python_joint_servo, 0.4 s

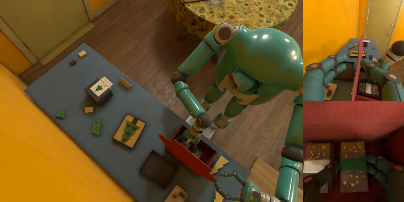R joints 61 23 -43 93 28 -93 145, 566 -43 25, 49 3 -87, 5 -100 -1, 50, tips 0 -34 145, 12 33 146, -12 33 146. L joints 62 34 0 62 105 -81 26, 627 142 255, 21 -96 -16, -98 -21 -2, 28, tips 0 23 146, 12 -22 146, -12 -23 147. Torso joints 474. Base. Camera 832 -87 1093, -32 -23 -92, -64 77 3
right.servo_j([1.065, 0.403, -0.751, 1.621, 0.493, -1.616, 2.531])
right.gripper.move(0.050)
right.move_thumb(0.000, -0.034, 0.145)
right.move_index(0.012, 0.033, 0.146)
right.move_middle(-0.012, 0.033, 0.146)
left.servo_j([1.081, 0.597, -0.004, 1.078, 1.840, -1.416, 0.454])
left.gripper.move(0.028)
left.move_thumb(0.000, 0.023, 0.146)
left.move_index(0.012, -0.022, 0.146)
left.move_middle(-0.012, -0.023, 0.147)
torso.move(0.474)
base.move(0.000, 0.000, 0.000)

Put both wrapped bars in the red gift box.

right.servo_j([1.064, 0.403, -0.750, 1.621, 0.494, -1.614, 2.531])
right.gripper.move(0.058)
right.move_thumb(0.000, -0.038, 0.146)
right.move_index(0.012, 0.038, 0.146)
right.move_middle(-0.012, 0.038, 0.147)
left.servo_j([1.082, 0.596, -0.005, 1.076, 1.837, -1.413, 0.452])
left.move_thumb(0.000, 0.023, 0.145)
left.move_middle(-0.012, -0.022, 0.147)
